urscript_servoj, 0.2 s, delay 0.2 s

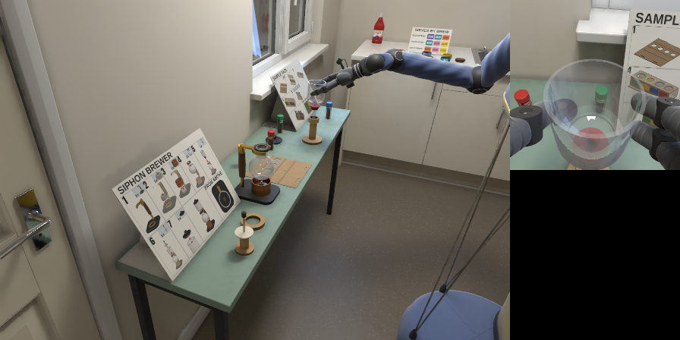R joints 11 47 -19 118 -24 -55 158, 829 -362 256, 85 0 -53, 0 -100 0, 71, tips 0 -49 176, 15 44 178, -15 45 178. Torso joints 820. Base. Camera 423 1225 775, 36 -79 -50, -91 -41 0
servoj([0.1967, 0.8220, -0.3239, 2.0676, -0.4234, -0.9527, 2.7576])
rq_move(136)
set_thumb([0.000, -0.049, 0.176])
set_index([0.015, 0.044, 0.178])
set_middle([-0.015, 0.045, 0.178])
set_torso([0.820])
set_base([0.000, 0.000, 0.0000])

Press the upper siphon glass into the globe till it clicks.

servoj([0.2272, 0.6461, -0.0896, 2.1192, -0.7944, -1.0463, 2.8355])
rq_move(160)
set_thumb([0.000, -0.022, 0.171])
set_index([0.015, 0.023, 0.175])
set_middle([-0.015, 0.025, 0.175])
